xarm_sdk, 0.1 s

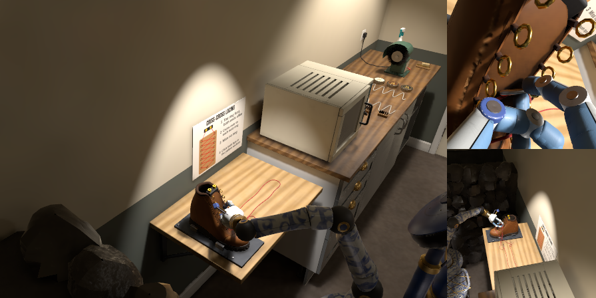R 658 32 951, 65 -63 -42, -58 -77 26, 17, tips 0 27 99, 9 4 147, -10 5 148. Base. Camera 121 1125 2038, 38 -75 -54, -87 -48 5
arm.set_servo_cartesian([658.3, 31.5, 951.1, 147.7, -60.3, -8.2])
arm.set_gripper_position(100)
arm.move_thumb(0.0, 27.3, 99.4)
arm.move_index(9.0, 4.4, 147.0)
arm.move_middle(-10.3, 5.5, 147.8)
base.move(0.0, 0.0, 0.0)

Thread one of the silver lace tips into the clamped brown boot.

arm.set_servo_cartesian([659.8, 30.5, 950.7, 147.7, -60.3, -8.2])
arm.set_gripper_position(91)
arm.move_thumb(0.0, 27.2, 99.4)
arm.move_index(10.2, 5.6, 146.6)
arm.move_middle(-3.3, 7.5, 144.9)
base.move(-0.1, 0.0, 0.0)
